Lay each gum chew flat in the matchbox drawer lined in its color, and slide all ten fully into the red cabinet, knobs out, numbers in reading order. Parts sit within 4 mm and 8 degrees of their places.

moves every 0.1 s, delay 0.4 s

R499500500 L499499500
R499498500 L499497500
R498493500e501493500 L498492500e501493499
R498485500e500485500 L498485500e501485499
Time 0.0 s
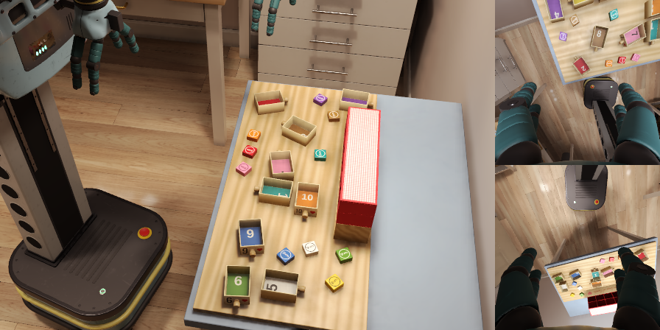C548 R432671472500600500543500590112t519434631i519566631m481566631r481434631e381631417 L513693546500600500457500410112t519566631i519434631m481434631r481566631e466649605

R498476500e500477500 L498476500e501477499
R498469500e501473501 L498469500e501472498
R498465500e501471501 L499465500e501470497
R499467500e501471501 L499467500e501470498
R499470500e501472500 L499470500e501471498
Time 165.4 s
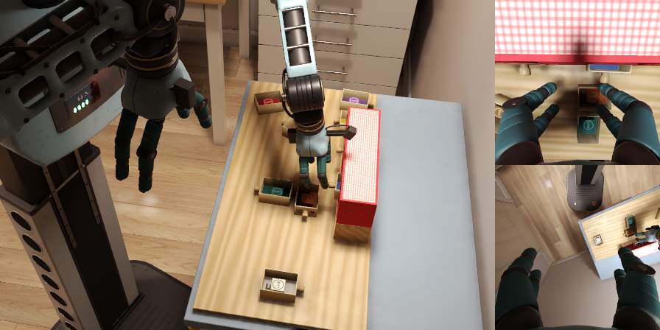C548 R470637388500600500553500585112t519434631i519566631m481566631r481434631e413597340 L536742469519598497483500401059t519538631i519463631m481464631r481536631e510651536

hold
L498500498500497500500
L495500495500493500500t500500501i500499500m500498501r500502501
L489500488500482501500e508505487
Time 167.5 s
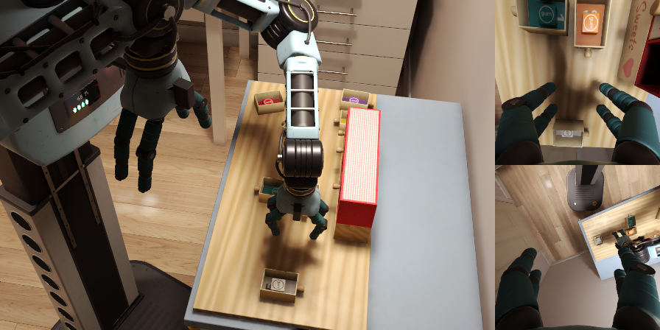C548 R470637388500600500553500585112t519434631i519566631m481566631r481434631e413597340 L522745432500600507600501494061t518539631i519462631m481462632r481538631e517670502

L500502467497449497500
L501501468497450496500
L500502471498453496500
L499501474498457496500
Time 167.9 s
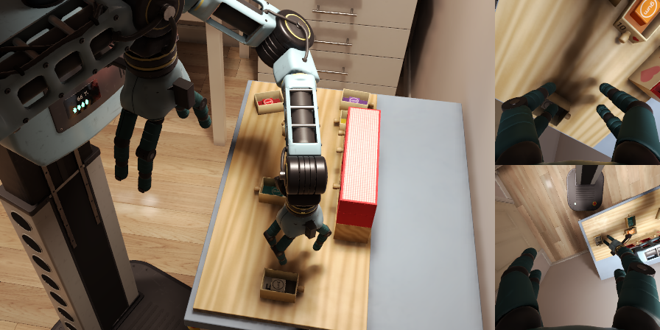C548 R470637388500600500553500585112t519434631i519566631m481566631r481434631e413597340 L521746421498600502587501549061t518539631i519462631m481462632r481538631e515675494

L499501481498468497500
L499500488498479498500
L499500495
hold
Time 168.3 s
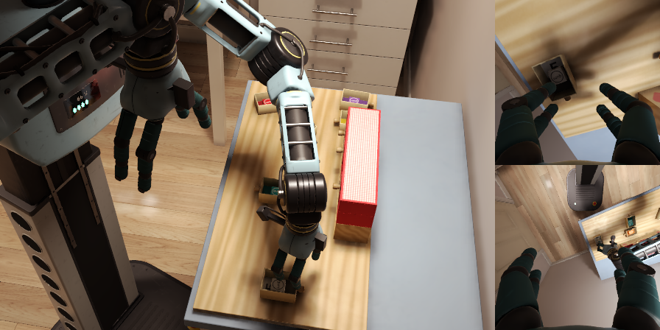C548 R470637388500600500553500585112t519434631i519566631m481566631r481434631e413597340 L522747410501600499548500588061t518539631i519462631m481462632r481538631e511679485

hold
hold
L499504501
L499510501
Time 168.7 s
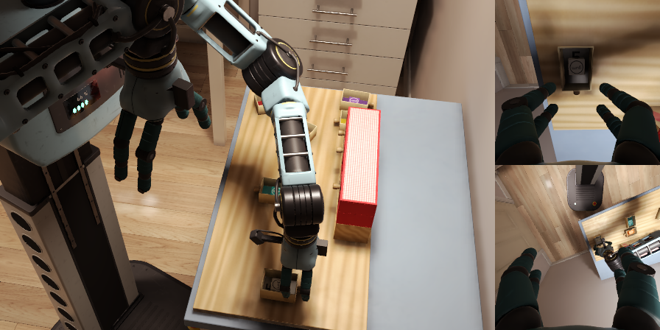C548 R470637388500600500553500585112t519434631i519566631m481566631r481434631e413597340 L522747404504600499520500598061t518539631i519462631m481462632r481538631e509681480

L499515501500499500500
L499517501
L499514501
L499511500t500494500i500506499m500505499r500495500
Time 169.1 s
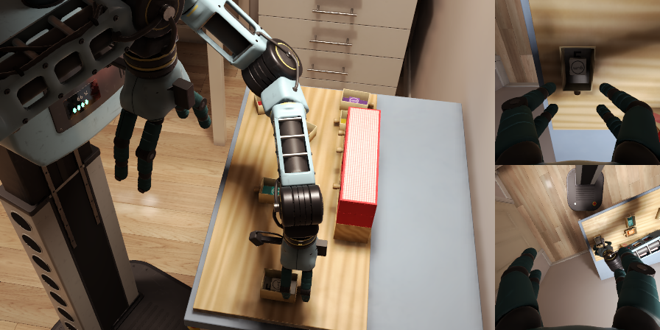C548 R470637388500600500553500585112t519434631i519566631m481566631r481434631e413597340 L522748404504600499519501598061t518539631i519462631m481462632r481538631e508681480

L499506501t500490500i500510499m500510499
L499503501t500495500i500505500m500506500r500495500
Lt500495500i500505500m500505500r500495500
Lt500501500i500499500m500504500r500495500
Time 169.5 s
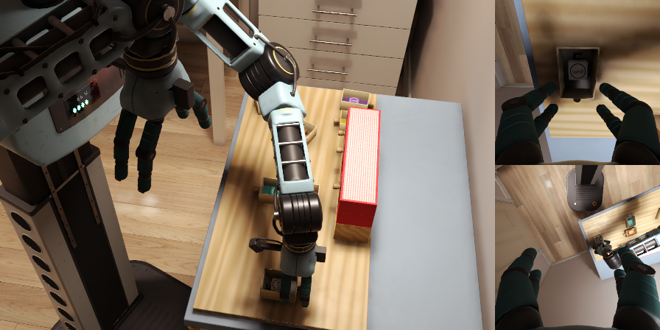C548 R470637388500600500553500585112t519434631i519566631m481566631r481434631e413597340 L522753404504600499518500598060t518538631i519462631m481462632r481538631e507682479

Lt500499500i500501500m500501500r500499500
Lt500496499i500506499m500506499r500495499
Lt500494499i500510499m500508498r500493499
L499499501
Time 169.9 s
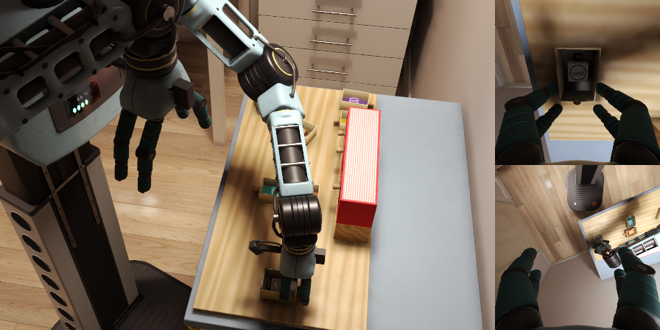C548 R470637388500600500553500585112t519434631i519566631m481566631r481434631e413597340 L521754404504600499518501598048t518531631i519468631m481470631r481531631e507682479

L499493501t500493499i500510499m500506499r500494499
L499486501
L500476501500501500500
L500470501500502500500
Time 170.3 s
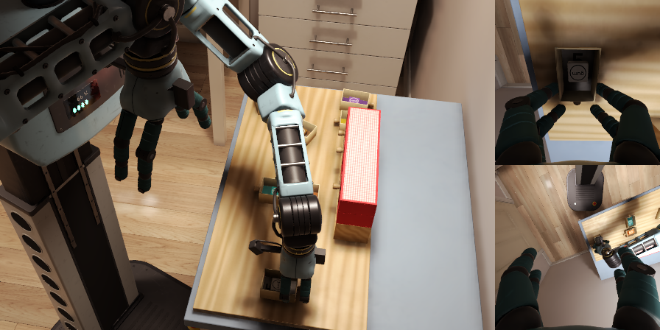C548 R470637388500600500553500585112t519434631i519566631m481566631r481434631e413597340 L521754404504600499518501598046t518531631i519469631m481475630r481526630e507682479

L500471503500509500500
L501476506501517500500
L501483510501530500500
L502488514501540500500
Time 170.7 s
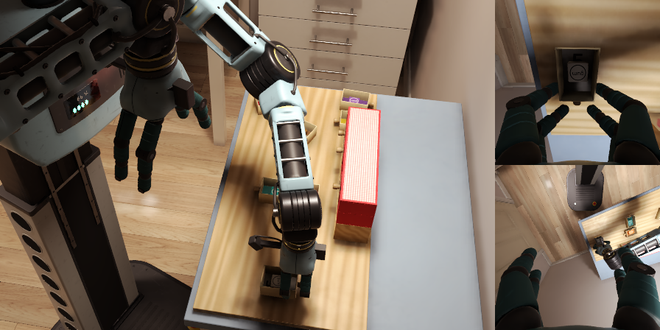C548 R470637388500600500553500585112t519434631i519566631m481566631r481434631e413597340 L521748404504600498519501598045t518530631i519469631m481480629r481522630e508681480

L501491517501548501500
L500492519501551501500
L498492520501553501500e513485519
L497492522501553501500
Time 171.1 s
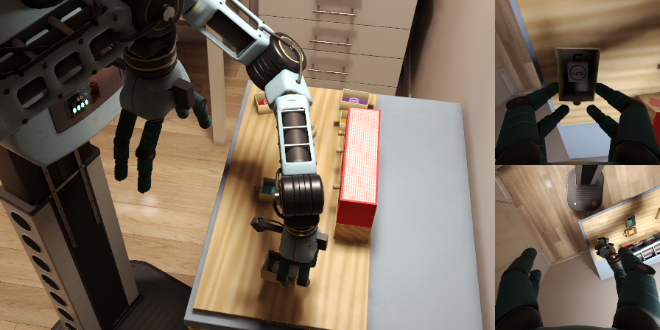C548 R470637388500600500553500585112t519434631i519566631m481566631r481434631e413597339 L522742406504600498539500592045t518530631i519469631m481480629r481522630e511679483

L496492523501553501500
L496492524501553501500
L496492525501553500500
L496492526501553500500
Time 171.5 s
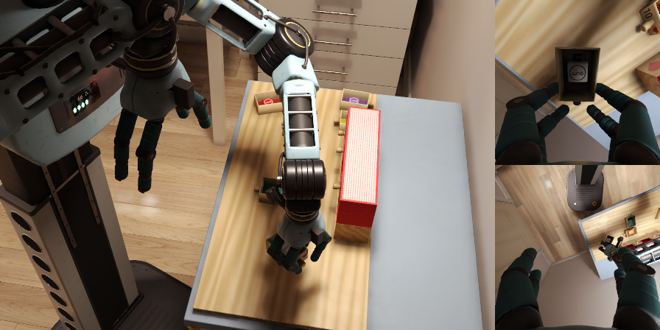C548 R470637388500600500553500585112t519434631i519566631m481566631r481434631e413597339 L522740412502600497583500556045t518530631i519469631m481480629r481522629e514675489

L496492527501553500500
L497492528501553500500
L498493529502553500500
L499493529501551500500
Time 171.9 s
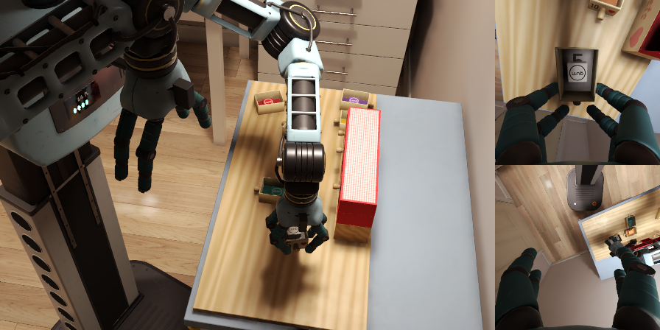C548 R470637388500600500553500585112t519434631i519566631m481566631r481434631e413597340 L520737421500600497600500493045t518530631i519469631m481480629r481522629e518669498

L501493528501549500500
L502493527501547500500
L504493525501544499500
L505494524501541499500
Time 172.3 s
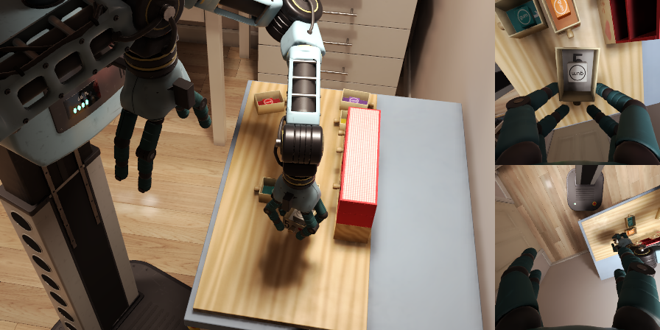C548 R470637388500600500553500585112t519434631i519566631m481566631r481434631e413597340 L520735429499600498583500444045t518530631i519469631m481480629r481522629e519666504

L506494523501539499500
L507494522501538500500
L508494521500536500500
L507495518500533500500
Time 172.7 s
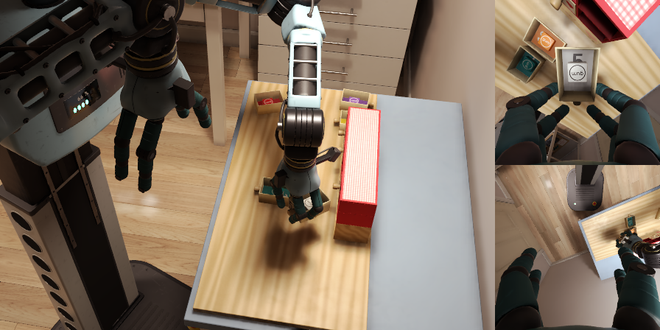C548 R470637388500600500553500585112t519434631i519566631m481566631r481434631e413597340 L521733437499600499544500410045t518530631i519469631m481480629r481522629e519661511

L505496514500525500500
L504497509500517499500
L502498505
L501499502500504500500
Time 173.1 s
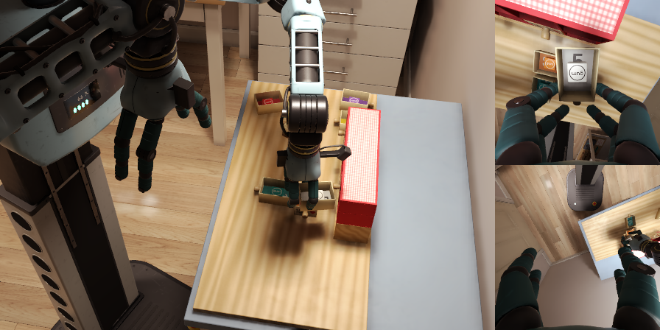C548 R470637388500600500553500585112t519434631i519566631m481566631r481434631e413597340 L523731444499600500503500400045t518530631i519469631m481480629r481522629e519657517

hold
hold
hold
hold
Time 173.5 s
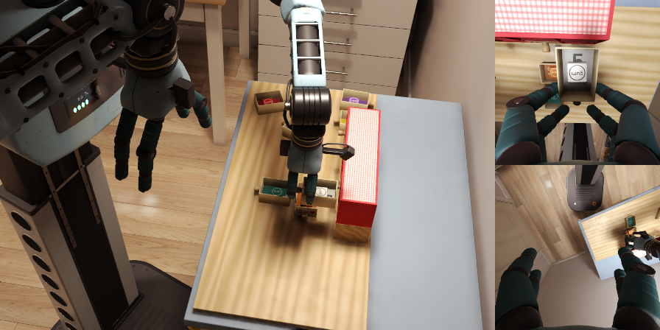C548 R470637388500600500553500585112t519434631i519566631m481566631r481434631e413597340 L525730447500600500483500401045t518530631i519469631m481480629r481522629e518655521

L499499500501500498500
L500499499502500497500
L501499499502500497500
L503499498
L506499498e503497495
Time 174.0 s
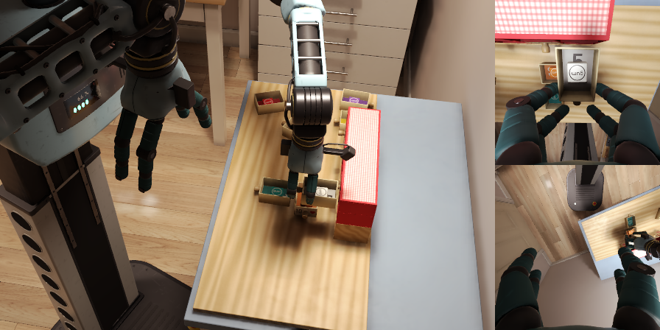C548 R470637388500600500553500585112t519434631i519566631m481566631r481434631e413597340 L525730447499600500483500401045t518530631i519469631m481480629r481522629e518655521

L509499498
L513499498
L517499497
L520499497
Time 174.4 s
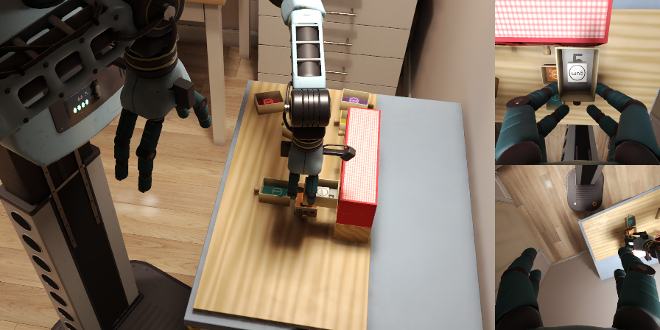C548 R470637388500600500553500585112t519434631i519566631m481566631r481434631e413597340 L526730447502600502483502401045t518530631i519469631m481480629r481522629e518656520

L520499496
L517499497
L513499498t500496500i500508499
L508499499t500499500i500503500
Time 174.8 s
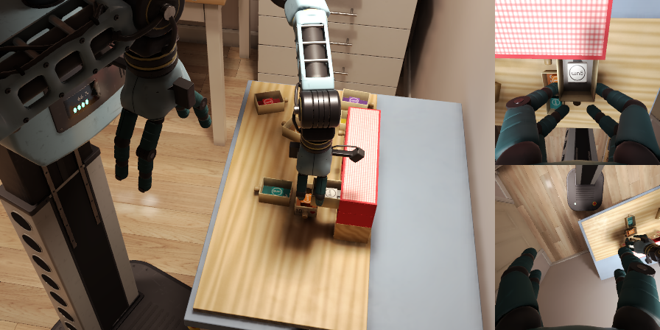C548 R470637388500600500553500585112t519434631i519566631m481566631r481434631e413597340 L531730446502600502483502401045t518530631i519469631m481480629r481522629e519655518

Lt500501500i500499500m500499500r500501500
Lt500503500i500496500m500496500r500504500
Lt500505500i500495500m500494500r500506500
Lt500508500i500492500m500486501r500512501
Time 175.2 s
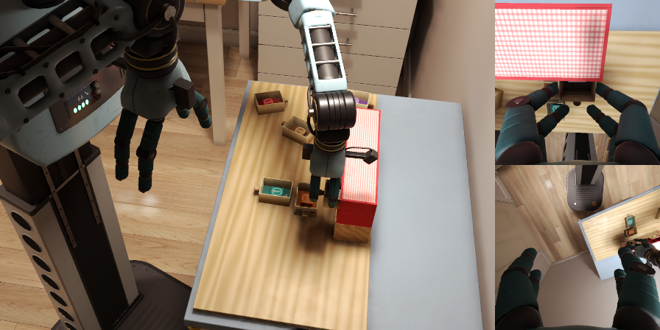C548 R470637388500600500553500585112t519434631i519566631m481566631r481434631e413597340 L537730445502600502483502401046t518531631i519469631m481480629r481522629e520655516

Lt500504500i500497500m500487501r500511501
Lt500501500r500509501
L497500500m500494501
L488500503499500497500
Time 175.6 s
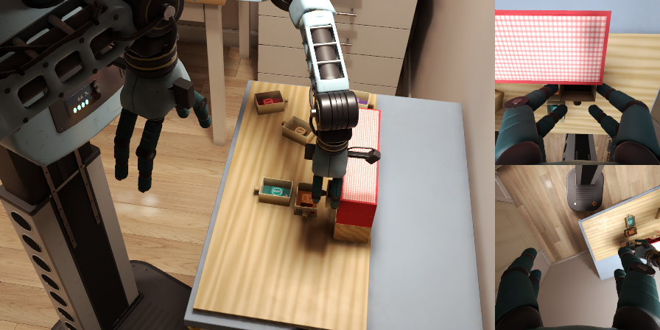C548 R470637388500600500553500585112t519434631i519566631m481566631r481434631e413597340 L537730445502600502483502401053t518535631i519465631m481476629r481526630e520655516

L479500505499500495500
L477501506498500494500
L480501506498500495500
L483503509498500495500
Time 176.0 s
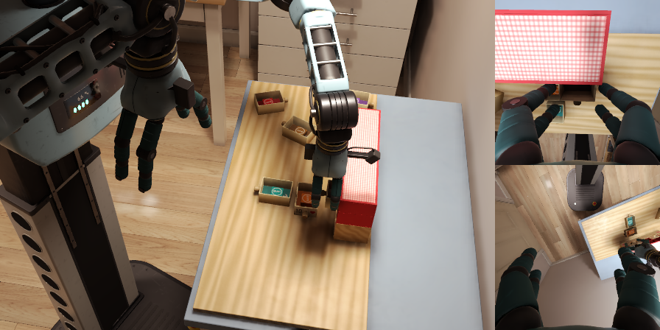C548 R470637388500600500553500585112t519434631i519566631m481566631r481434631e413597340 L536730445503600502483502401059t518537631i519462631m481464631r481536631e520655516

L485504514498500494500
L488506521498500493500
L492506526498500492500
L498505523498500494500
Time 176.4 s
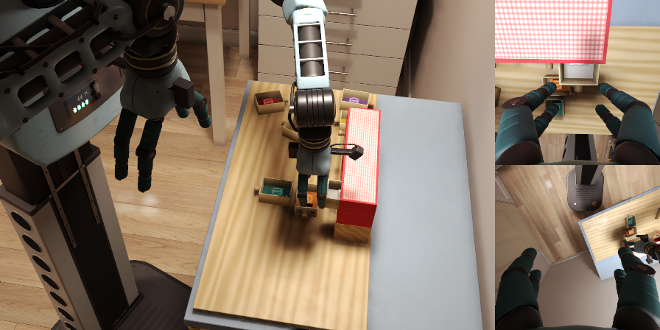C548 R470637388500600500553500585112t519434631i519566631m481566631r481434631e413597340 L531730447508600500483501401059t518537631i519462631m481463631r481536631e519655520

L504503516499500495500
L511502507
L516500500
L520500497
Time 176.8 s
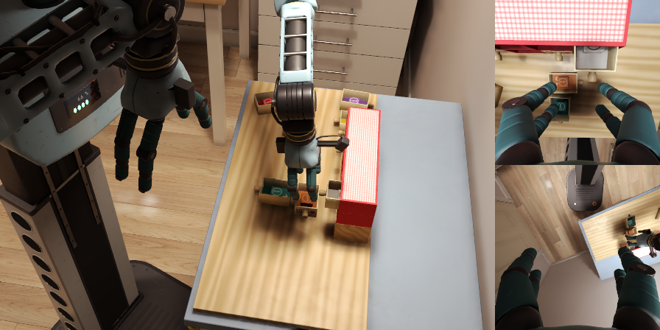C548 R470637388500600500553500585112t519434631i519566631m481566631r481434631e413597340 L527732453516599498483500401059t518537631i519462631m481463631r481536631e516654526

L520499496
L514499497
hold
hold
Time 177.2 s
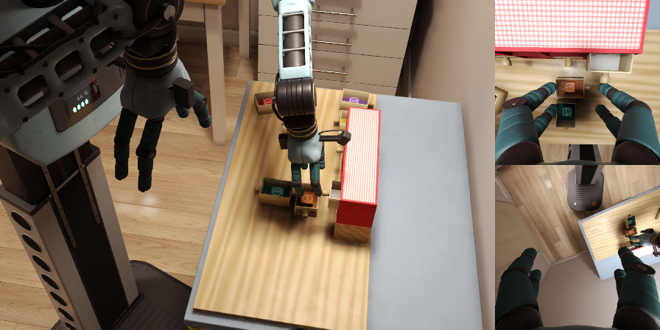C548 R470637388500600500553500585112t519434631i519566631m481566631r481434631e413597340 L532733456519598497483500401058t518537631i519462631m481463631r481536631e515653529

hold
hold
hold
L496501502
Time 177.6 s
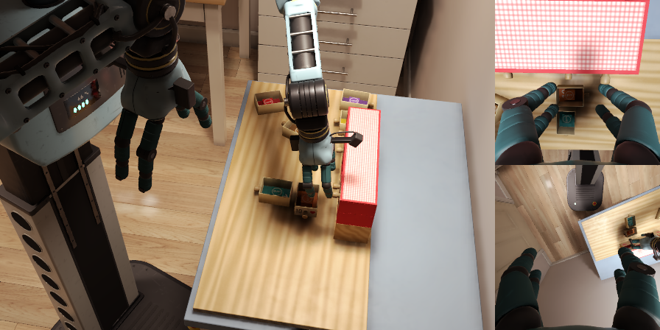C548 R470637388500600500553500585112t519434631i519566631m481566631r481434631e413597340 L536733455519598497483500401059t518537631i519462631m481463631r481536631e515653528

L490503504t501501500i500499500m500499500r500502500
L476510509500501500500
L461516515t500501500
L446522521500502501500
L438525526
L438525528500502502500
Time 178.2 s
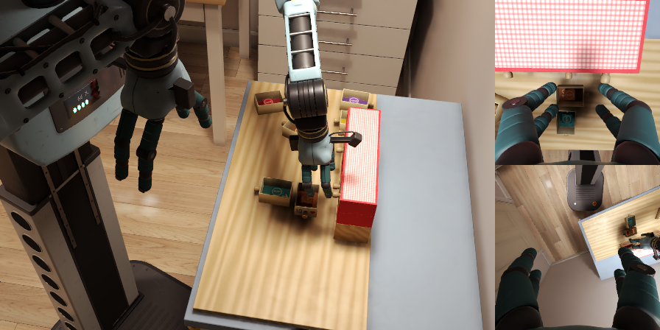C548 R470637388500600500553500585112t519434631i519566631m481566631r481434631e413597340 L535733455519598497483500401059t518537631i519462631m481463631r481536631e515653528

L444523526
L458517520e493503507
L472511513500501501500
L485505506
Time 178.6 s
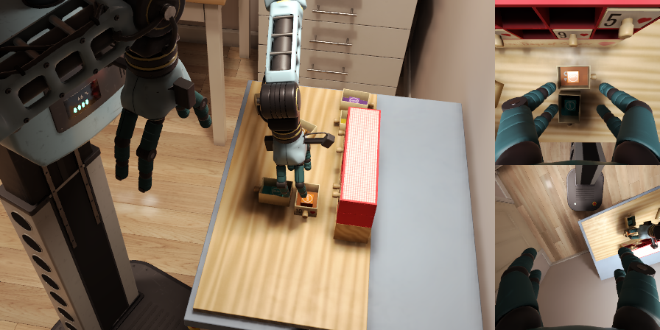C548 R470637388500600500553500585112t519434631i519566631m481566631r481434631e413597340 L521740461519598497481500402060t519538631i519462631m481462631r481538631e512654532

hold
hold
hold
hold
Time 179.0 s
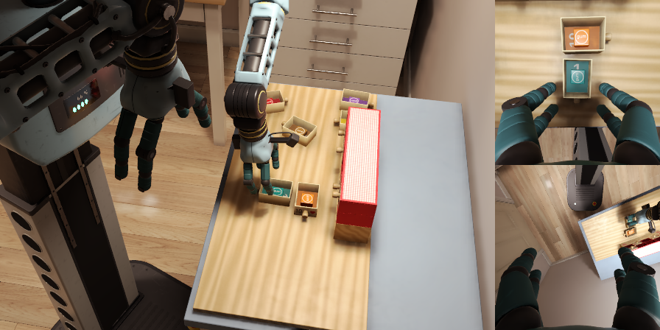C548 R470637388500600500553500585112t519434631i519566631m481566631r481434631e413597340 L506746468518598496480500402060t518538631i519462631m481462631r481538631e508656536

L499506500
L499512500
L499518500
L499520500
L499518500
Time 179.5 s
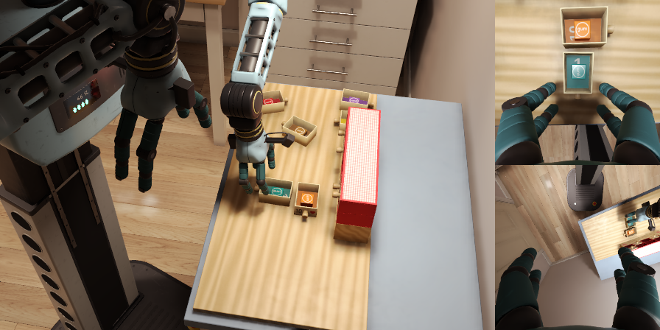C548 R470637388500600500553500585112t519434631i519566631m481566631r481434631e413597340 L504747468517598496480500402060t518538631i519462631m481462631r481538631e508656536

L499514500
L499508500
hold
hold
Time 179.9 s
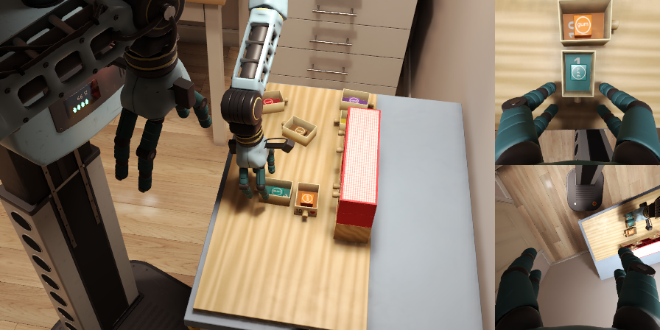C548 R470637388500600500553500585112t519434631i519566631m481566631r481434631e413597340 L504752468517598496480500402060t518538631i519462631m481462631r481538631e509658534

Lt500495500i500506500m500505500r500495500
Li500510500
Lt500495500i500505500m500505500r500495500
Lt500495500i500505500m500505500r500495500
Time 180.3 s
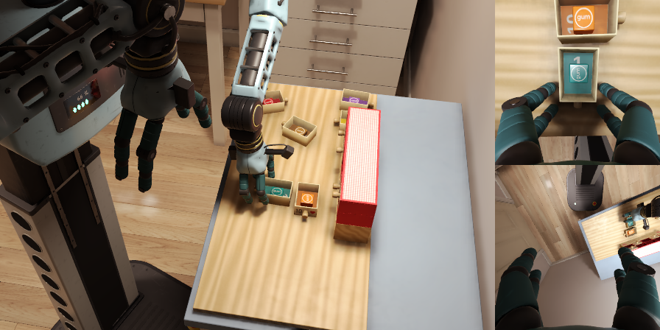C548 R470637388500600500553500585112t519434631i519566631m481566631r481434631e413597340 L504755468517598496480500402060t518538631i519462631m481462631r481538631e509660533

Lt500495500i500504500m500505500r500495500
Lt500501500i500501500r500495500
Lt500498500i500506499m500504500
Lt500495499i500510498m500507499r500494499
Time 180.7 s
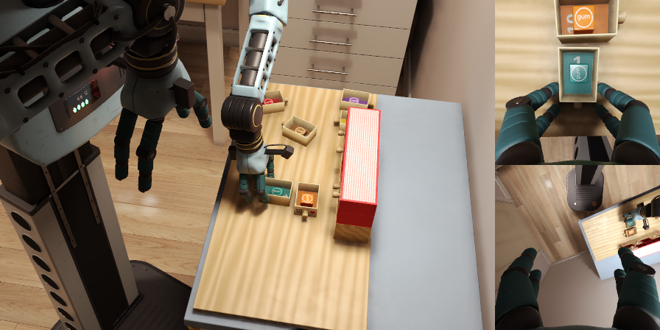C548 R470637388500600500553500585112t519434631i519566631m481566631r481434631e413597340 L504755468517598496480500402049t518533631i519468631m481467631r481533631e509660533

L499499500t500494499m500506498
L499494500t500492499i500510498m500507498r500494499
L499487500i500510498
L499477501
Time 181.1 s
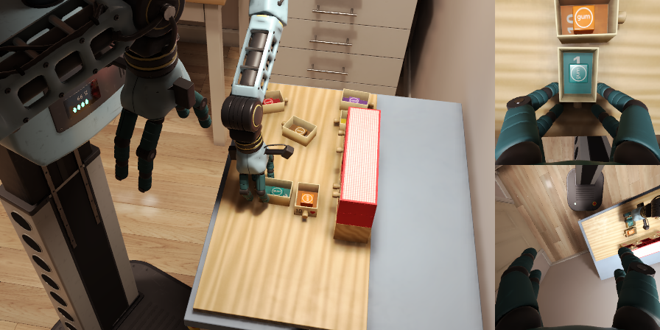C548 R470637388500600500553500585112t519434631i519566631m481566631r481434631e413597340 L504755468517598496480500402047t518532631i519469631m481471631r481529631e509660533

L500470502m500501500
L505470507
L510474513501499499500
L515480518
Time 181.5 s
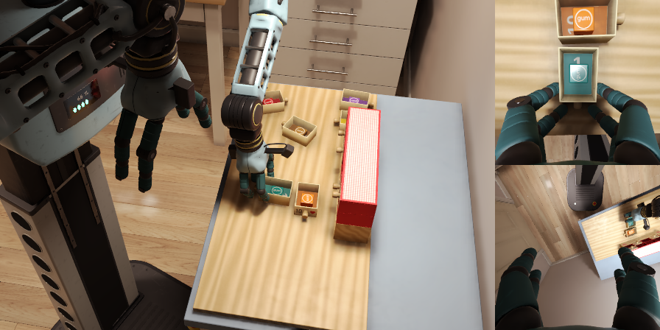C548 R470637388500600500553500585112t519434631i519566631m481566631r481434631e413597340 L504754468517598496480500402045t518531631i519470631m481478629r481523630e509659534

L517485523
L518488525500500499500
L518489527
L518490527500499499500
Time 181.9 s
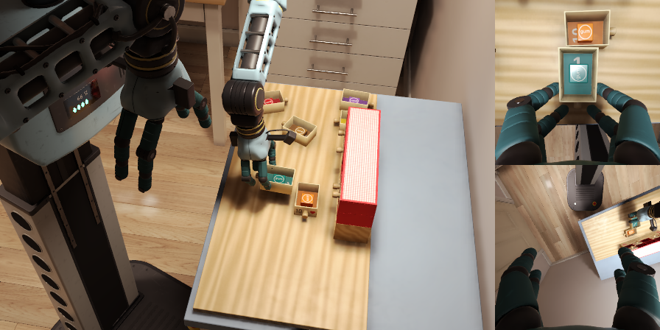C548 R470637388500600500553500585112t519434631i519566631m481566631r481434631e413597340 L506745470518598496480500402045t518531631i519470631m481479629r481522630e507654538

L519491527500499499500
L519491526500499498500
L520491526
L520490525500499498500
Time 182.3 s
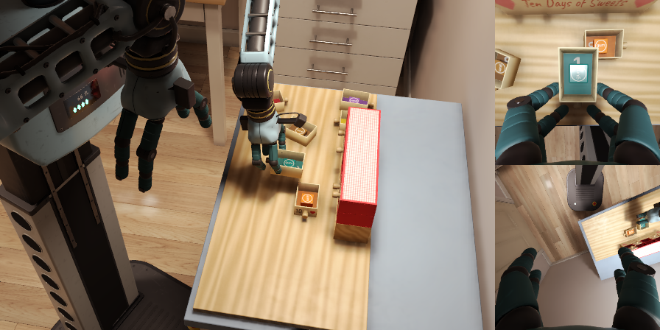C548 R470637388500600500553500585112t519434631i519566631m481566631r481434631e413597340 L511740478518598497480500402045t518531631i519470631m481479629r481522630e503646545

L521490525
L523489525
L526489526500499499500
L527489524
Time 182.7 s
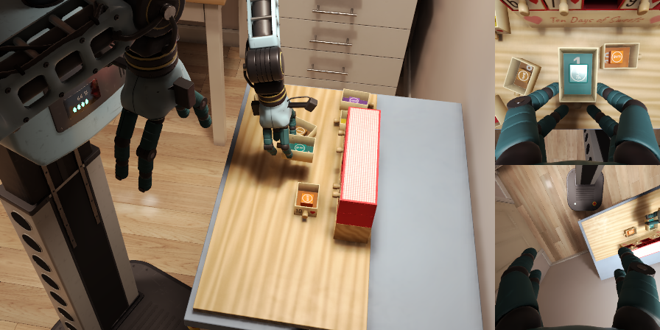C548 R470637388500600500553500585112t519434631i519566631m481566631r481434631e413597340 L518738487520598497481500402045t518531631i519470631m481479629r481522630e497639550

L526490522500499498500e488492507
L521491516
L515493511
L508496506
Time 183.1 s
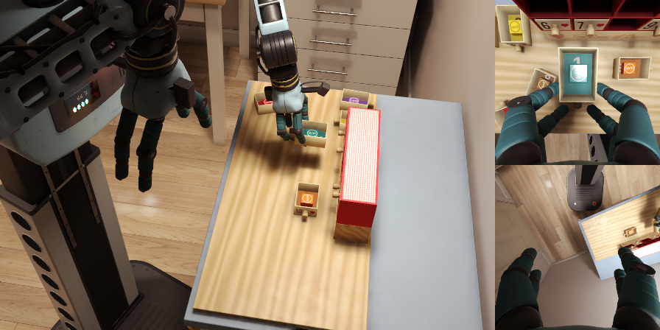C548 R470637388500600500553500585112t519434631i519566631m481566631r481434631e413597340 L525734495521598497482500402045t518531631i519470631m481479629r481522630e492634553

hold
hold
hold
hold
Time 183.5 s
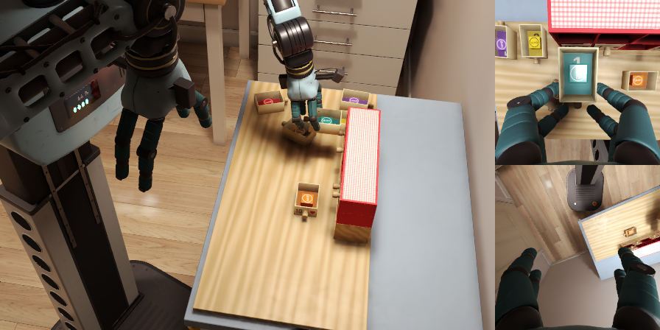C548 R470637388500600500553500585112t519434631i519566631m481566631r481434631e413597340 L534732501522598497483501401045t518531631i519470631m481479629r481522630e489631555

hold
hold
L498499499
hold
hold
L498499499
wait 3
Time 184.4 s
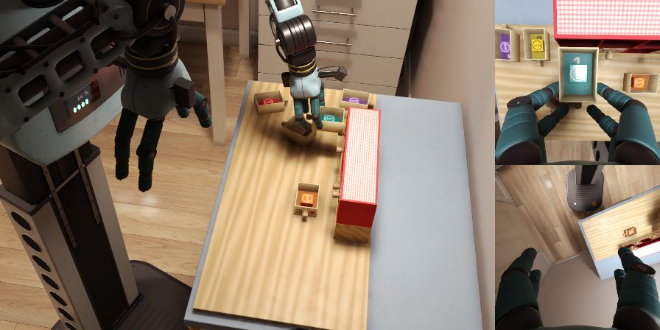C548 R470637388500600500553500585112t519434631i519566631m481566631r481434631e413597340 L534731501522597497483501401045t518531631i519470631m481479629r481522630e489631554

L501499499499500500500
L505499499
L508499498
L511499498499500500500
L514499497
L517499497
L519499496
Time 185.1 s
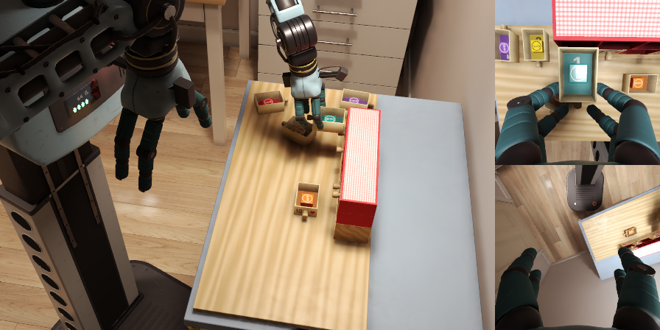C548 R470637388500600500553500585112t519434631i519566631m481566631r481434631e413597340 L535731501522597496483500401045t518531631i519470631m481479629r481522630e489632554

L519499496
L517499496
L513499497t500495499i500508499
Lt500498500i500503500
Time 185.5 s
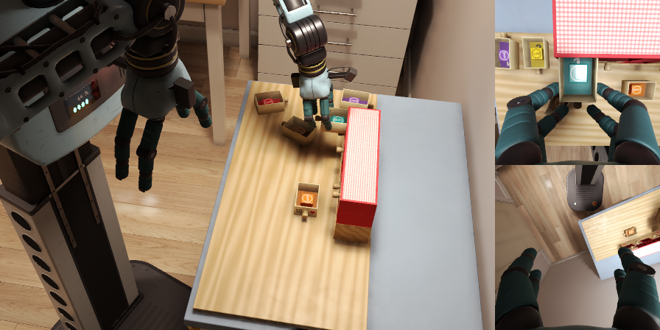C548 R470637388500600500553500585112t519434631i519566631m481566631r481434631e413597340 L541731500522598495483499401045t518531631i519470631m481479629r481522630e492634553

L503499499t500501500i500499500m500499500r500501500
Lt500503500i500497500m500496500r500504500
Lt500505500i500495500m500494500r500506500
Lt500508500i500492500m500487501r500512501
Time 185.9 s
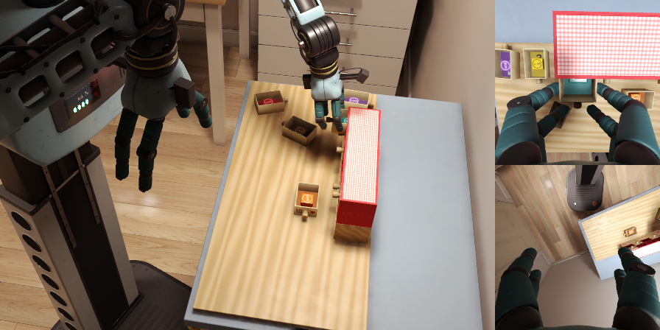C548 R470637388500600500553500585112t519434631i519566631m481566631r481434631e413597340 L546731499522598495483499401046t518531631i519469631m481479629r481522630e494635552

Lt500505500i500495500m500488501r500511501
Lt500501500i500498500m500490501r500509501
L496499500
L487499501
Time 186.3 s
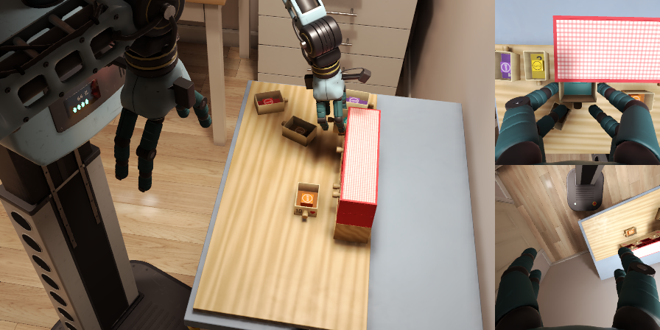C548 R470637388500600500553500585112t519434631i519566631m481566631r481434631e413597340 L547731499522597495483499401055t518536631i519465631m481473630r481528630e494635552

L479499502
L477499502
L480500502501500500500
L482501497
